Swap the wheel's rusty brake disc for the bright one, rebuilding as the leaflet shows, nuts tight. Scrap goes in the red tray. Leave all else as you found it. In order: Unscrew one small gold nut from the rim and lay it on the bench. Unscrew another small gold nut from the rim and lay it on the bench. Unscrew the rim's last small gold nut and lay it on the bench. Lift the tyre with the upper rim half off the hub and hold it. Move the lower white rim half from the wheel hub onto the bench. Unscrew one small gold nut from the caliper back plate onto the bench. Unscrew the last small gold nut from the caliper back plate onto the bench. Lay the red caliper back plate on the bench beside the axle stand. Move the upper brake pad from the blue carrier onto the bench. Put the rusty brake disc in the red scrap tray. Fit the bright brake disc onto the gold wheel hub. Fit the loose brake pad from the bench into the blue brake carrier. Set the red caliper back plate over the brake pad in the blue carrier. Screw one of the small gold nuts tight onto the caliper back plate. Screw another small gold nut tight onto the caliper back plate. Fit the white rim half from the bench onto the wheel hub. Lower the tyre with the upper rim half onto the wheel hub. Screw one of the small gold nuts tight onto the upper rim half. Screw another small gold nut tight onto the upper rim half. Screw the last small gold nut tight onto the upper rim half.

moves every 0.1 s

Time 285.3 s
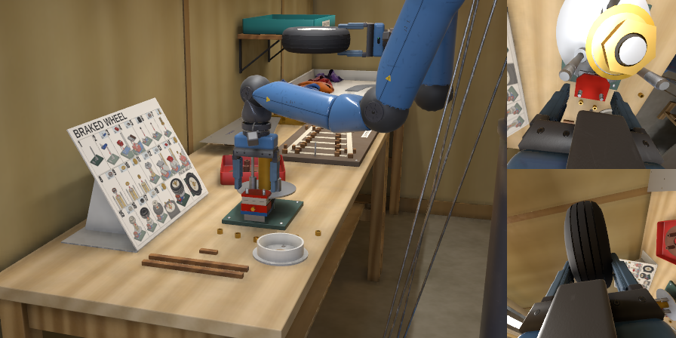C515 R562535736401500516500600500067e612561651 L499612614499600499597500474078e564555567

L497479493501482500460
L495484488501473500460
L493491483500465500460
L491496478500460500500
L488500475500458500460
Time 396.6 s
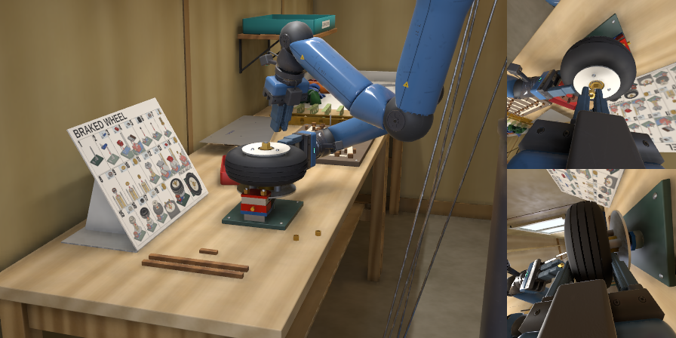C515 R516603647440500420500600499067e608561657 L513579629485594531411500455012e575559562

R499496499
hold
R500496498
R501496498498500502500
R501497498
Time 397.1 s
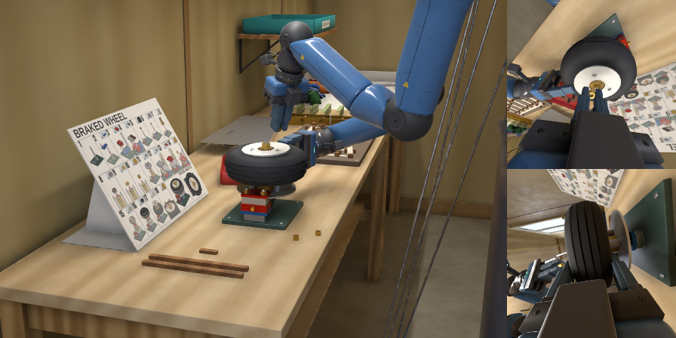C515 R516602647440500420500600499067e608561656 L513579629485594531411500455012e575559562

R502497499
hold
R501497500
hold
R499498500
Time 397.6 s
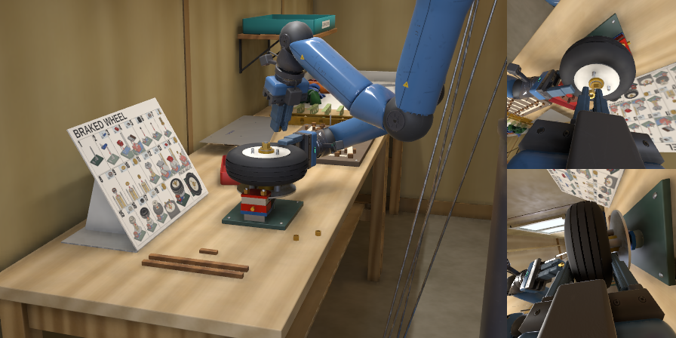C515 R516602648440500420500600500067e608561656 L513579629485594531411500455012e575559562

hold
R499497499
hold
hold
R501497499
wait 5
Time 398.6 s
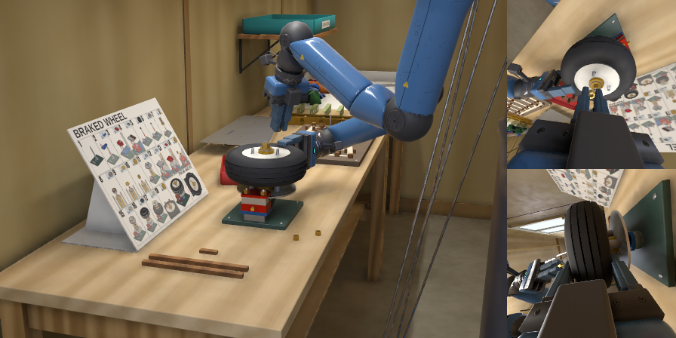C515 R516603647440500420500600500067e608561657 L513579629485594531411500455012e575559562

R501498499500500500520
hold
hold
hold
hold
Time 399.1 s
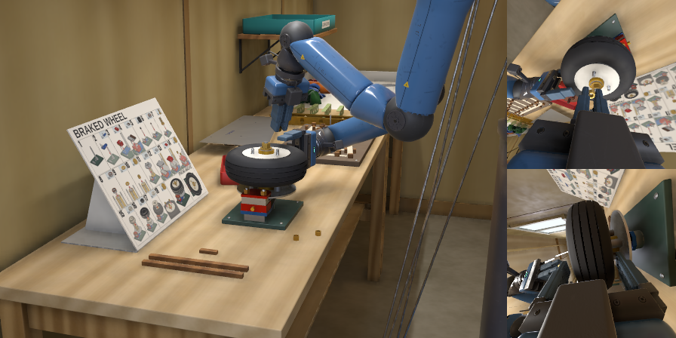C515 R516602647440500420500600500087e608561656 L513579629485594531411500455012e575559562

hold
hold
hold
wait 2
R500501501
hold
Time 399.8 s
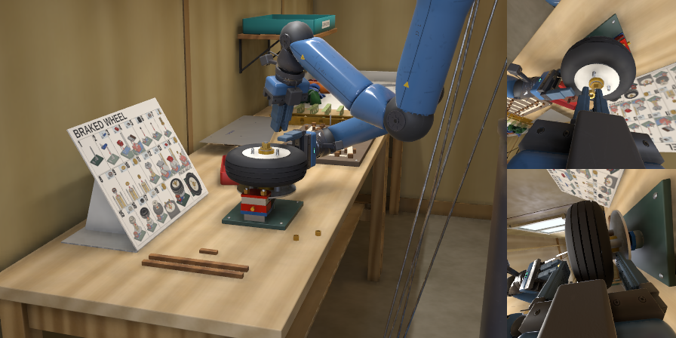C515 R516603647440500420500600500087e608561657 L513579629485594531411500455012e575559562

hold
hold
R506500507 L491500502496500498500
R512500515 L481500504491500496500
R516500523 L474501505487499494500
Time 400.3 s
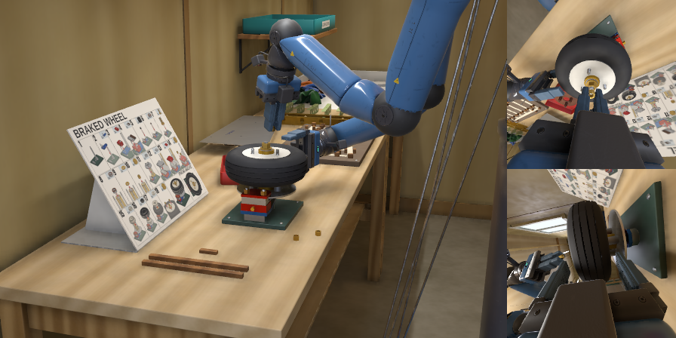C515 R520603652440500420500600500087e608561657 L508579630489597522411500455012e570557566

R518500528 L472504506485499492500
R522500532 L476507506486499493500
R524499534 L482509504489500495500
R524499531 L490510501492500496500
R521499526 L496509500495500498500
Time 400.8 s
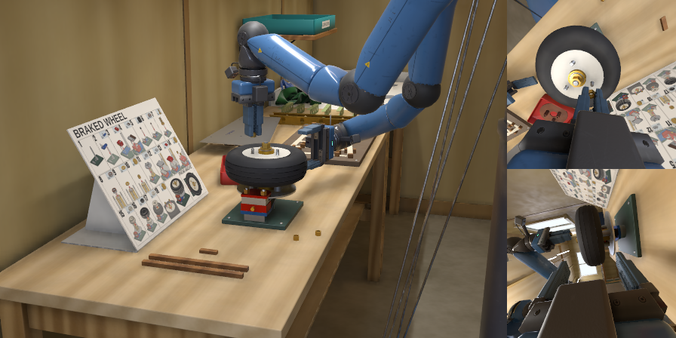C515 R532603669440500420500600500087e607560660 L498584632500600501411500454012e555548579

R517499521 L499505500
R512500516 L500501500500500500500
R506500509
hold
hold
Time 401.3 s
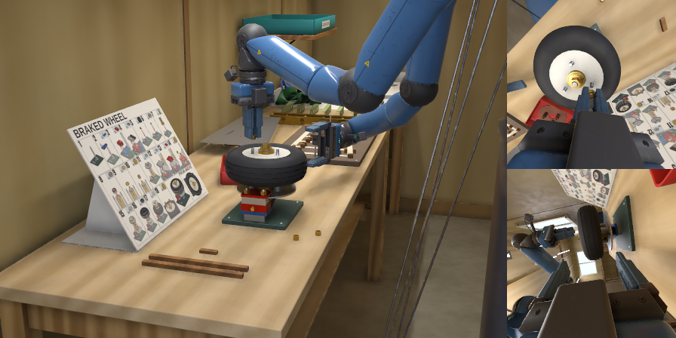C515 R536603675440500420500600500087e606560664 L498585632500600500411500454012e555548580

hold
hold
L500505500
L500511500
L499512500
L499510500
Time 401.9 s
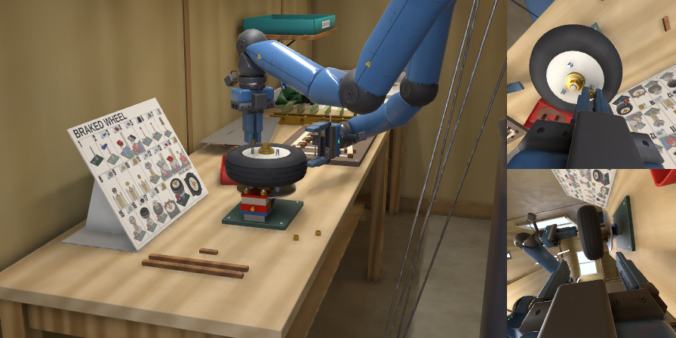C515 R536603675440500420500600500087e606560664 L498589632500600500411500454012e555548580

L500508500
L500507500
L500507500
L500506500500503500500
L501504500500523500500
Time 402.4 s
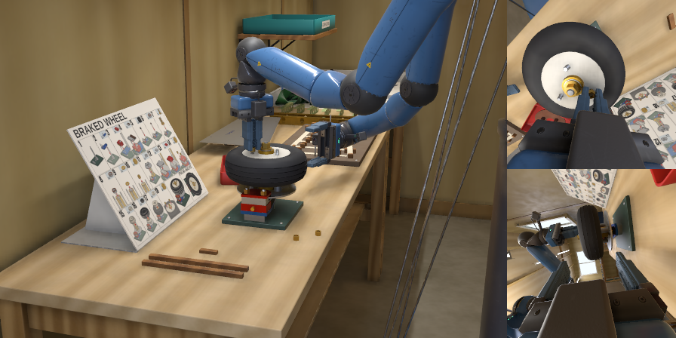C515 R536603675440500420500600500087e606560664 L498593632500600500410500455012e555549579

L500501500500544500500
L500501500500553500500
L500501500500555500500
L500501500500555500500
L500501500500555500500
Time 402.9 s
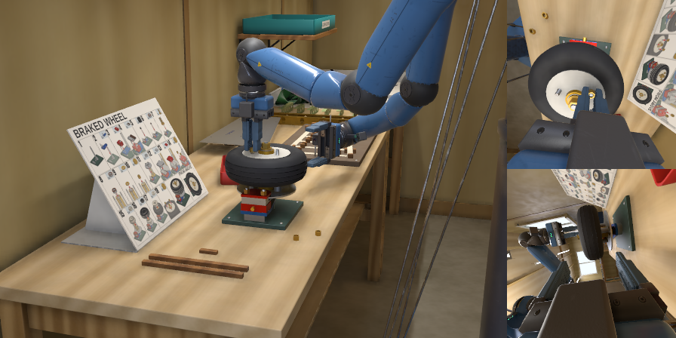C515 R536603675440500420500600500087e606560664 L498593632500600500411500546012e555549579

L501501500500555500500
L501501500500555500500
L500501500500555500500
L500501500500555500500
L500501500500555500500
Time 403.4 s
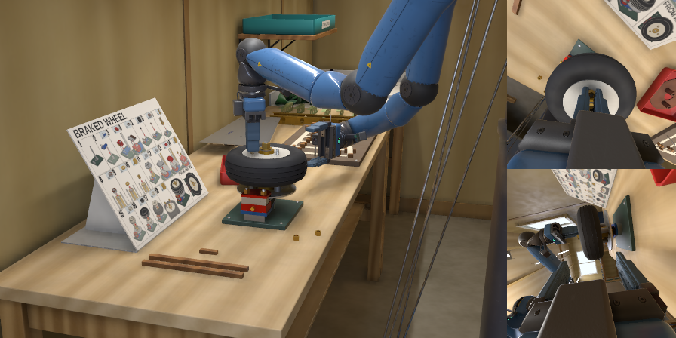C515 R536603675440500420500600500087e606560664 L498593632500600500495500600012e556549579

L500501500500555500500
L500501500500555500500
L500501500500555500500
L500501500500555501500
L500501500500555501500
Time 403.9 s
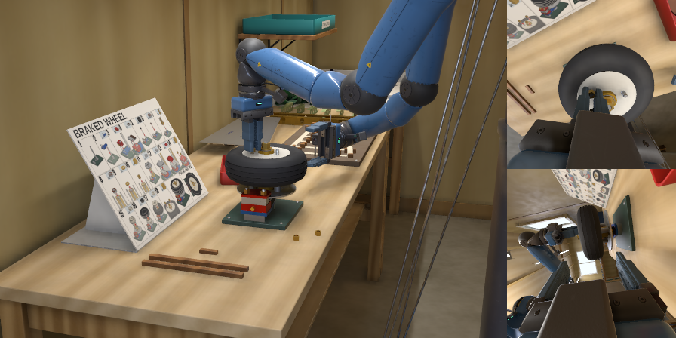C515 R536603675440500420500600500087e606560664 L498593632500600500584500555012e556549579

L500501500500555500500
L500501500500555500500
L500501500500555500500
L500501500500555500500
L500501500500555500500
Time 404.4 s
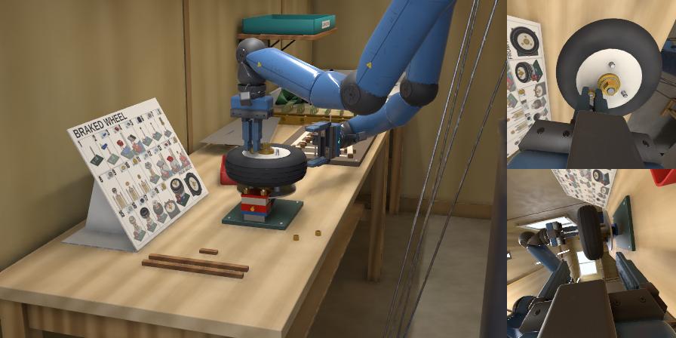C515 R536603675440500420500600500087e606560664 L498593632500600500589500455012e556549579

L500501500500555500500
L500501500500555501500
L500501500500555501500
L500501500500555500500
L500501500500551500500
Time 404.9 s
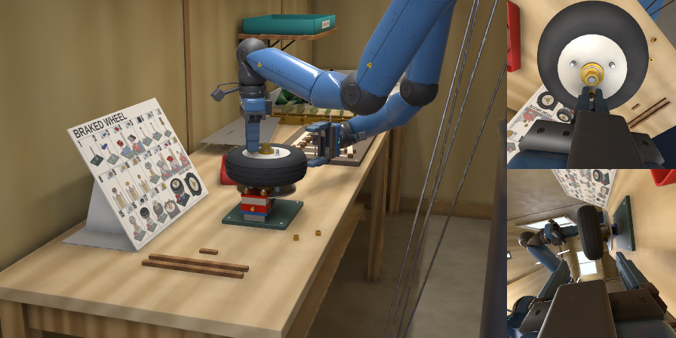C515 R536603675440500420500600500087e606560664 L498593632500600500507500400012e556549579

L500501500500531500500
L500501500500511500500
hold
hold
L500501500500500500510
L500501500500499500506
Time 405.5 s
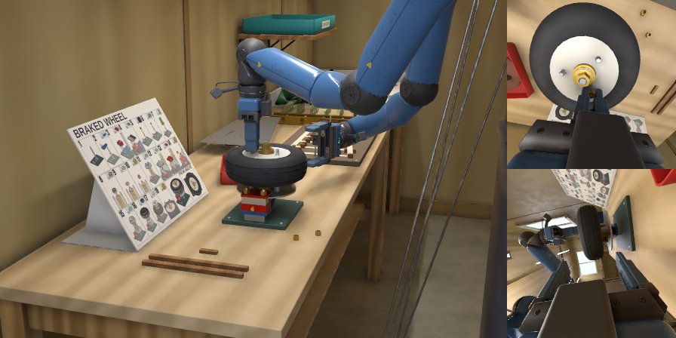C515 R536603675440500420500600500087e606560664 L498593632500600500478500402012e556549579

L500501500500499500500
hold
hold
hold
L500498499
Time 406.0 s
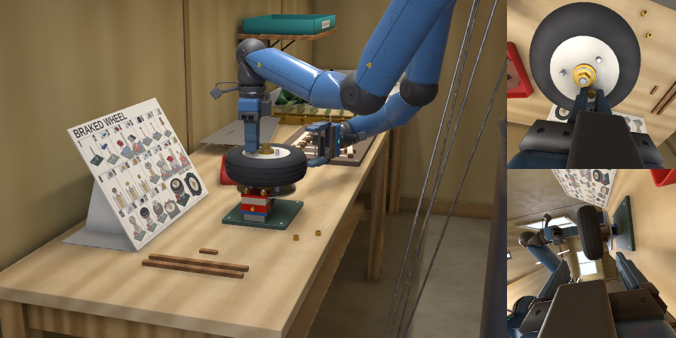C515 R536603675440500420500600500087e606560664 L498593632500600500479500402018e555549579

L500490499
L500482500500496500500
L500486501500478500500
L501495500500458500500
L501499500500449500500
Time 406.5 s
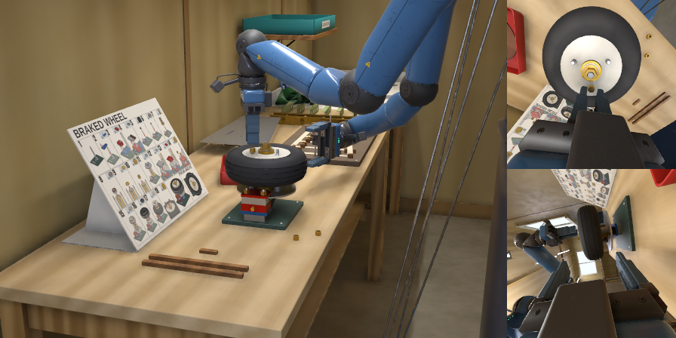C515 R536603675440500420500600500087e606560664 L498588632500600500521500402018e555548579

L500500500500447500500
L500500500500447500500
L500500500500447500500
L500500500500447500500
L500500500500446500500
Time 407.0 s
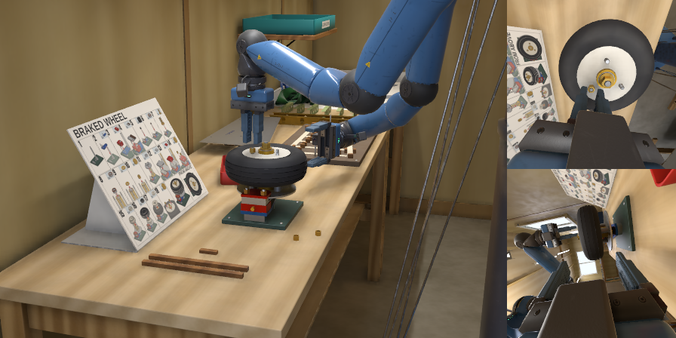C515 R536603675440500420500600500087e606560664 L498588632500600500594500466018e555548579

L500500500500446500500
L500499500500447500500
L500499500500447500500
L500500500500447500500
L500500500500447500500
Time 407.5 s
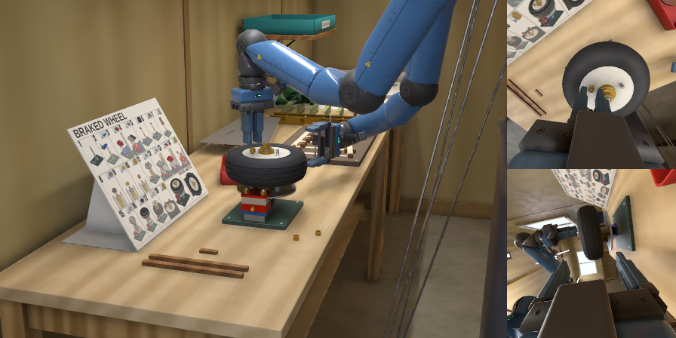C515 R536603675440500420500600500087e606560664 L498588632500600500579500561018e555548580

L500500500501447500500
L500500500501447500500
L501500499500447500500
L501499500500447500500
L500499500500447500500
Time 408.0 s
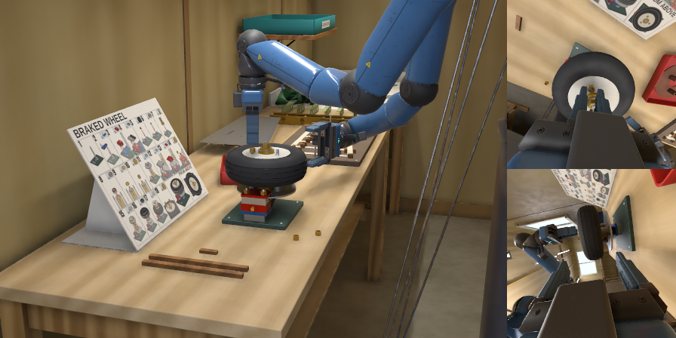C515 R536603675440500420500600500087e606560664 L498588632500600500491500600018e555548579

L500500500500447500500
L500500500500447500500
L500500500501447500500
L500500500501447500500
L500500499500447500500
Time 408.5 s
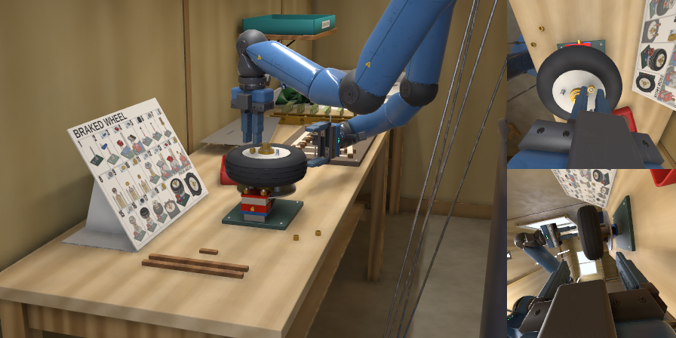C515 R536603675440500420500600500087e606560664 L498588632500600500411500545018e555548579

L500499500500447500500
L500499500500447500500
L500501500500450500500
L500509500500469500500
L501515500500489500500
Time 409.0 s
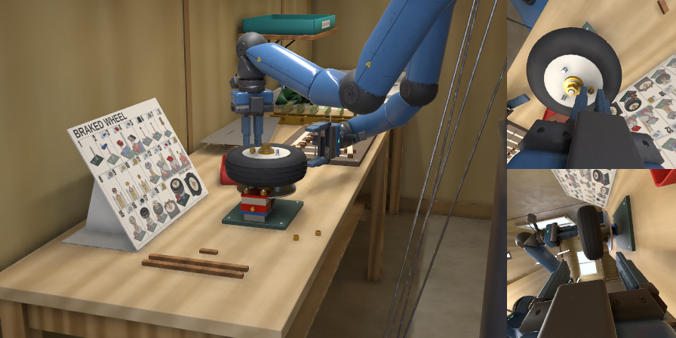C515 R536603675440500420500600500087e606560664 L497591632500600500405500470018e555548579

L501512500
L500505500
L500501500
hold
L500500499500500500482
hold
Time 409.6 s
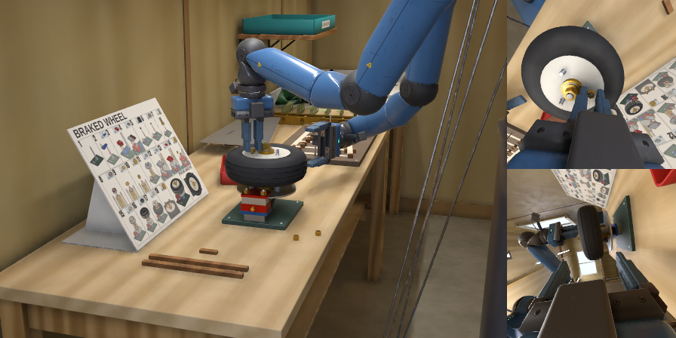C515 R536603675440500420500600500087e606560664 L497593632500600500405500469018e556549579

hold
hold
hold
L500500500
L500500500500504500500
L500500500500523500500
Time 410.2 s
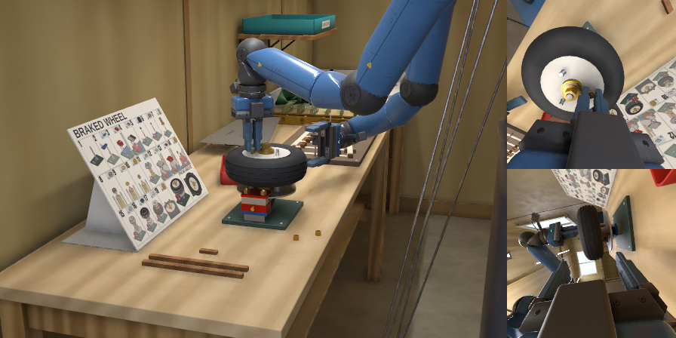C515 R536603675440500420500600500087e606560664 L498593632500600500404500472012e556549579

L500500500500542500500
L500500500500551500500
L500500500500553500500
L500500500500553500500
L500500500500553500500
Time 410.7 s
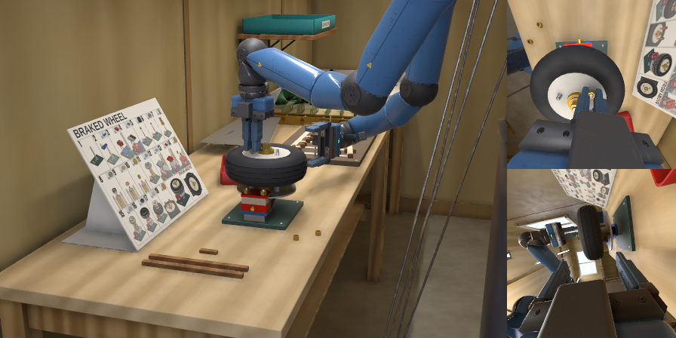C515 R536603675440500420500600500087e606560664 L498593632500600500419500558012e556549579

L500500500500553500500
L500500500500553500500
L500500500500553500500
L500500500500553500500
L500499500499553500500
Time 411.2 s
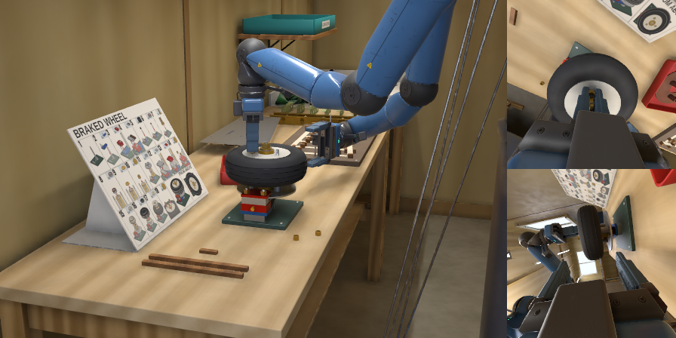C515 R536603675440500420500600500087e606560664 L498593632500600501506499600012e556549579

L500499500499554500500
L500499500500554500500
L500499500500553500500
L500499500500553500500
L500499500500553501500
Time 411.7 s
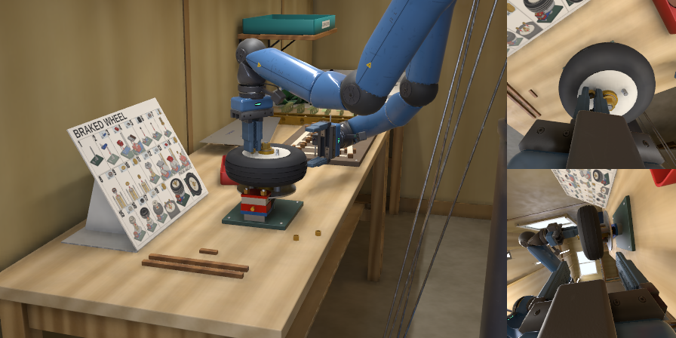C515 R536603675440500420500600500087e606560664 L498593632500600500588500548012e555549579

L500499500500553501500
L500499500500553500500
L500499500500553500500
L500499500500553501500
L500499500500553501500
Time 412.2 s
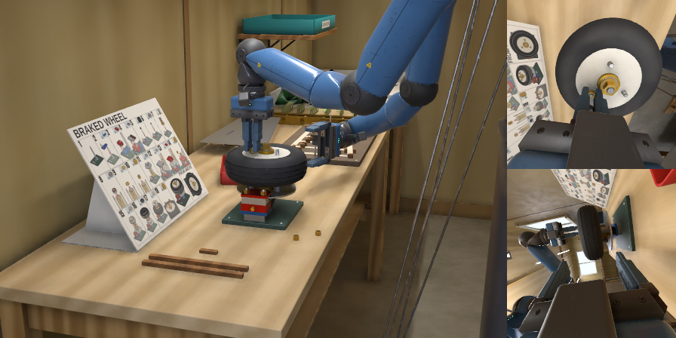C515 R536603675440500420500600500087e606560664 L498593632500600500588500452012e556549579

L500499499500554500500
L500499499500554500500
L500499500500553500500
L500499500500553501500
L500499500500550501500
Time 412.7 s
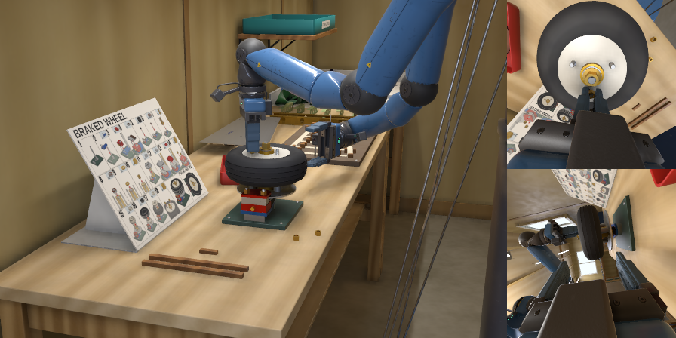C515 R536603675440500420500600500087e606560664 L498594632500600500506500400012e556549579

L500499500500531500500
hold
hold
hold
L501499498500500500510
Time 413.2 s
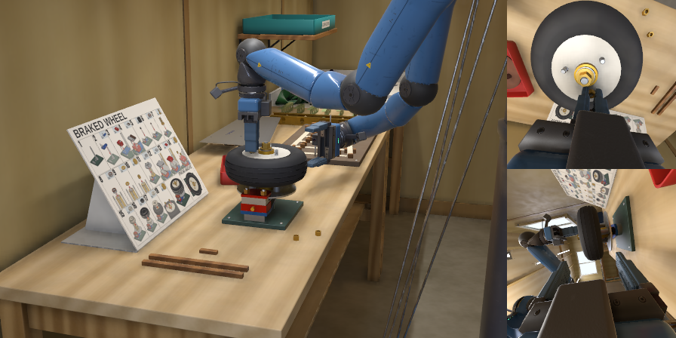C515 R536603675440500420500600500087e606560664 L497594633499600500479500402012e556549579

L501499498500500500506
hold
hold
hold
L501500499
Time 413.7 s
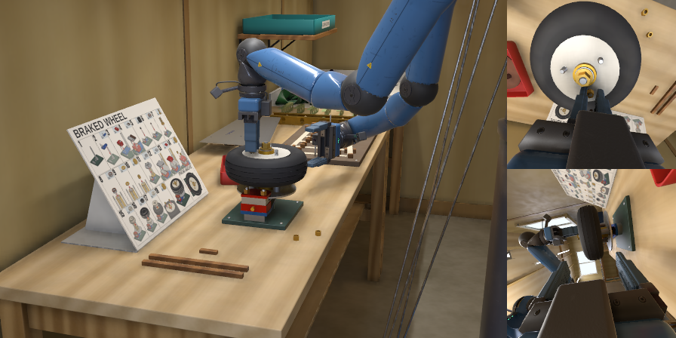C515 R536603675440500420500600500087e606560664 L497593632499600501479500402018e556549579

L501499500
L500490500
L500483501500497499500
L500487501500478499500
L500495500500458500500
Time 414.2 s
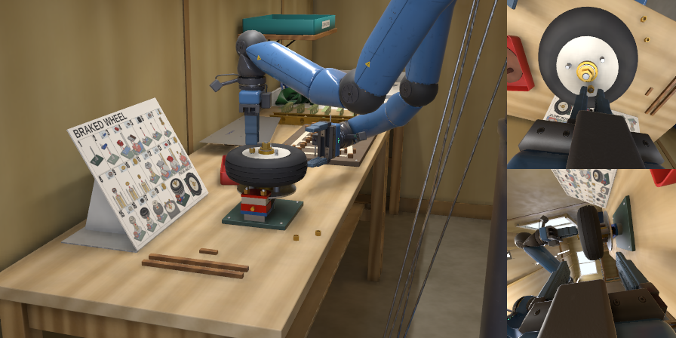C515 R536603675440500420500600500087e606560664 L498589632500600500493500400018e555548580

L500499500500449500500
L500500500500447500500
L500500500500447500500
L500500500500447500500
L500500500500447500500
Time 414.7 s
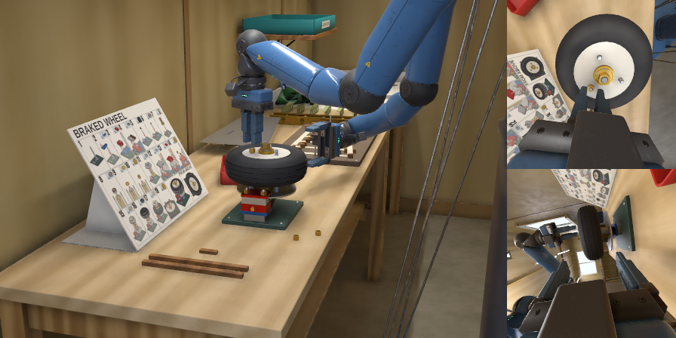C515 R536603675440500420500600500087e606560664 L497588632500600500579501439018e555548580

L500499500500447500500
L501499500500446500500
L501500500500446499500
L500500499500447499500
L499499499500447500500
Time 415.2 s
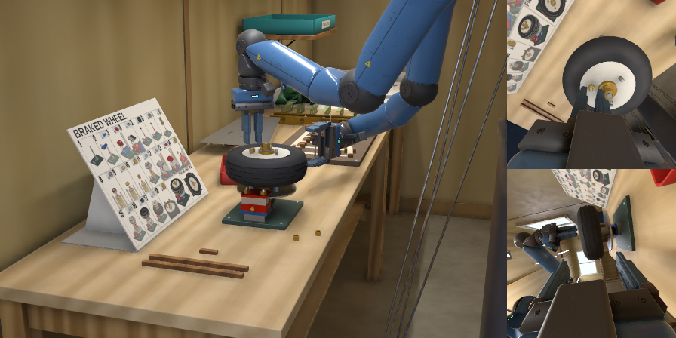C515 R536603675440500420500600500087e606560664 L498588632500600500594500535018e555548580

L500500500500447500500
L501500500500447500500
L501500500500447500500
L500499500500447500500
L500500500500447500500
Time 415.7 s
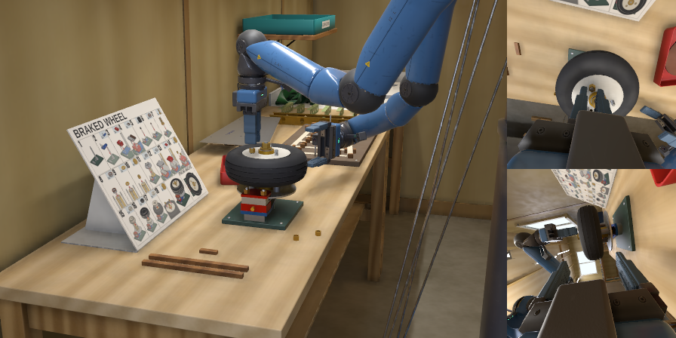C515 R536603675440500420500600500087e606560664 L498588632500600500521500598018e555548580

L500500500500447500500
L500500500500447500500
L500499500500447500500
L500499500500447500500
L500500500500446500500
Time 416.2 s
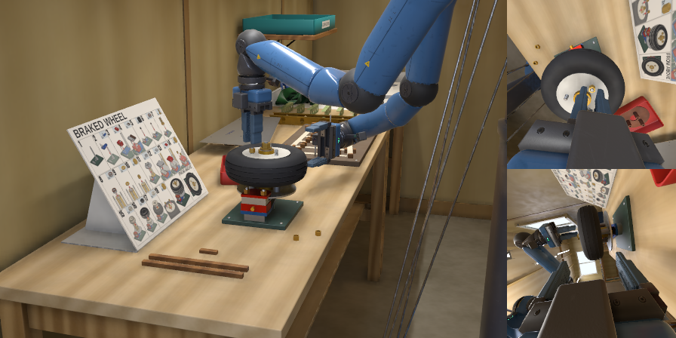C515 R536603675440500420500600500087e606560664 L498588632500600500429500570018e555548580

L500500500500447501500
L500500500500447501500
L501500500500447500500
L500501500501451500500
L500508500501469500500
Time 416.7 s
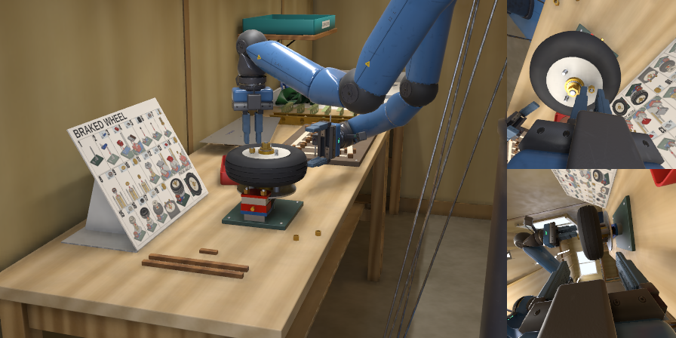C515 R536603675440500420500600500087e606560664 L498589632500600500402500479018e555548580

L500514499500489500500
L500512499
L500506500
L501502500500500500500
L501500500
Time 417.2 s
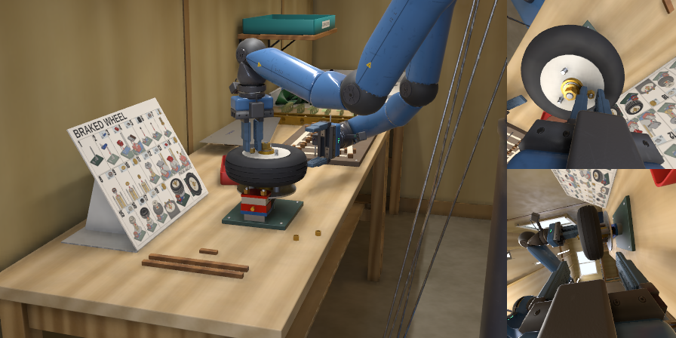C515 R536603675440500420500600500087e606560664 L498593632500600500405500469018e556549579

hold
L500499500500500500482
hold
hold
hold
L500500500500504500500
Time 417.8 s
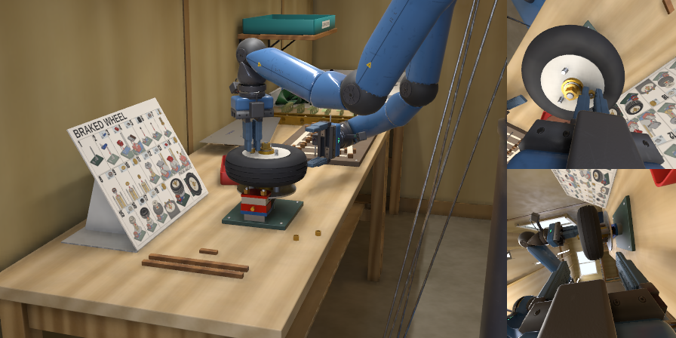C515 R536603675440500420500600500087e606560664 L498593632500600500405500469012e556549579

L500500500500523500500
L500500500500542500500
L500500500500551500500
L501500500500553500500
L501500500500553500500
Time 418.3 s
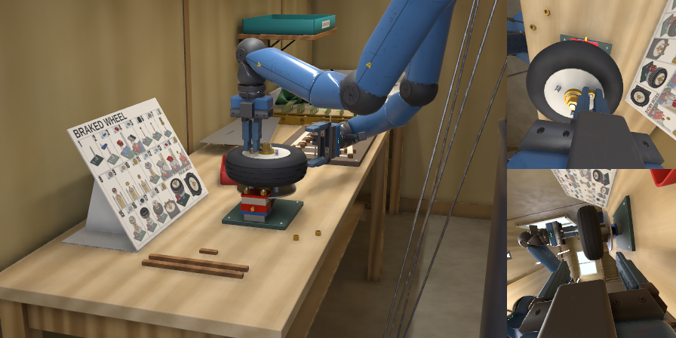C515 R536603675440500420500600500087e606560664 L497593632500600500409500541012e556549579

L501500500500553500500
L501500500500553500500
L502500499500553500500
L502500499500553500500
L502500498499553500500
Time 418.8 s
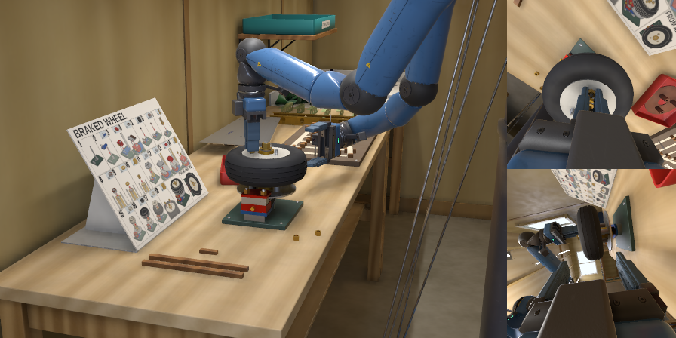C515 R536603675440500420500600500087e606560664 L497593633499600501486499599012e556549579

L501500499499553500500
L501500499499554499500
L501500499499553499500
L501500499499553500500
L501500499500553500500
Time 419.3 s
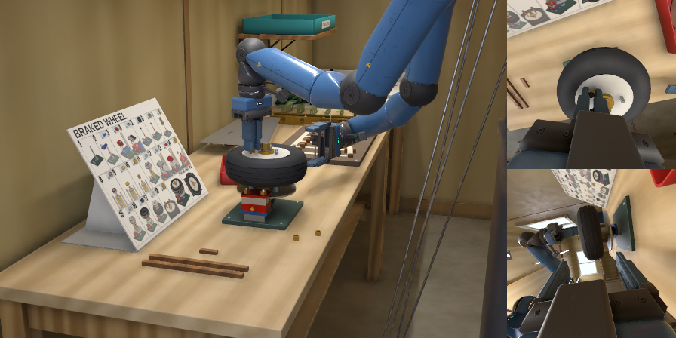C515 R536603675440500420500600500087e606560664 L497593633500600500576500565012e556549579

L501500499500553500500
L501500499499553500500
L500500499499553500500
L500500499500553500500
L501500499500553500500
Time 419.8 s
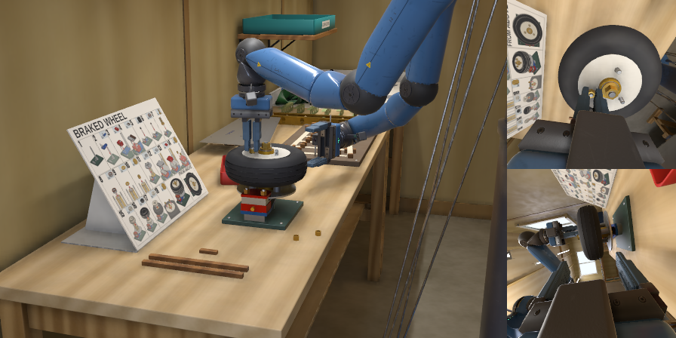C515 R536603675440500420500600500087e606560664 L497593633500600501596500471012e555549579

L501500499500554501500
L500500499500554501500
L500500499499553500500
L500500499499553500500
L500500499500553500500
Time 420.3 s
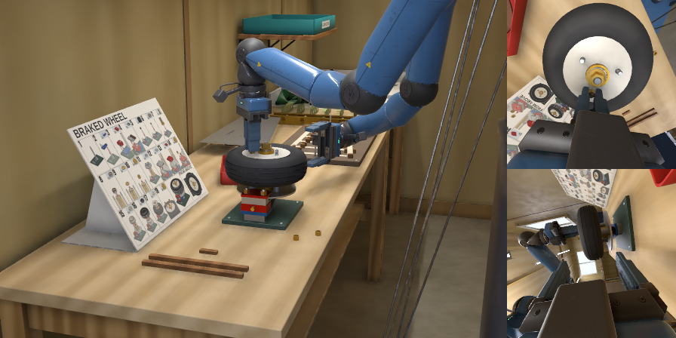C515 R536603675440500420500600500087e606560664 L497593632500600500526500403012e555549579

L500500499500549500500
L500500499500531500500
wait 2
L500500499500500500500
hold
L500500499500500500510
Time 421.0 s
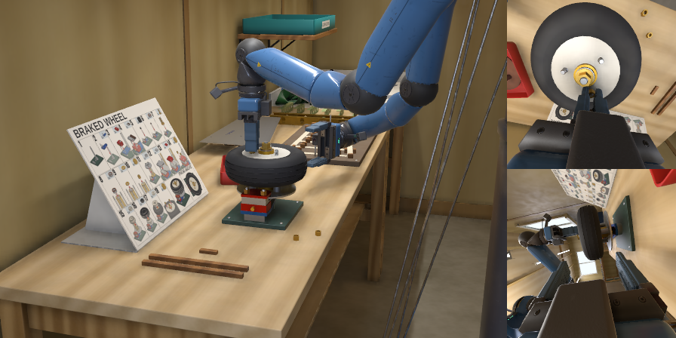C515 R536603675440500420500600500087e606560664 L497593632500600500479500402012e555549579

L501500499500500500507
hold
hold
hold
L500499500
L500497501
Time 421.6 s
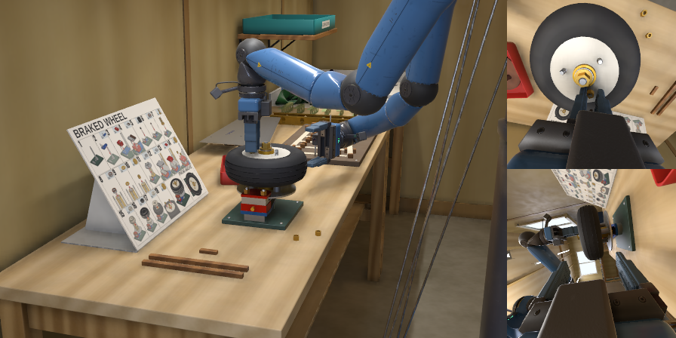C515 R536603675440500420500600500087e606560664 L498593632500600500479500402019e556549579

L500490501
L500483500500496500500
L500487500500478500500
L500495500500458500500
L500499500500449500500
